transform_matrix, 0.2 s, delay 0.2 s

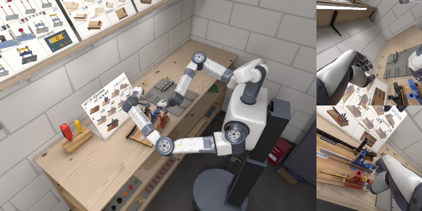R 548 -47 116, 0 0 -100, 95 -32 0, 16, tips 15 25 124, 15 69 126, 7 43 74, -10 41 65, -21 39 60. L 684 -19 264, 10 -57 -82, -14 80 -58, 18, tips 15 -31 124, 21 -64 125, 4 -63 125, -12 -64 122, -27 -66 110. Base. Camera 172 970 1253, 26 -67 -70, -93 -36 -1
right matrix: 0.323 0.946 0.001 0.548 0.946 -0.323 0.000 -0.047 0.000 0.000 -1.000 0.116; gripper: 0.016; thumb: 0.015 0.025 0.124; index: 0.015 0.069 0.126; middle: 0.007 0.043 0.074; ring: -0.010 0.041 0.065; little: -0.021 0.039 0.060
left matrix: -0.984 -0.142 0.105 0.684 -0.177 0.805 -0.567 -0.019 -0.004 -0.577 -0.817 0.264; gripper: 0.018; thumb: 0.015 -0.031 0.124; index: 0.021 -0.064 0.125; middle: 0.004 -0.063 0.125; ring: -0.012 -0.064 0.122; little: -0.027 -0.066 0.110
base: 0.000 0.000 0.000

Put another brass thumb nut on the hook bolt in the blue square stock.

right matrix: 0.323 0.946 -0.001 0.548 0.946 -0.323 -0.001 -0.047 -0.001 -0.001 -1.000 0.122; gripper: 0.015; index: 0.015 0.069 0.125; ring: -0.010 0.041 0.066
left matrix: -0.984 -0.142 0.105 0.684 -0.177 0.805 -0.567 -0.020 -0.004 -0.576 -0.817 0.264
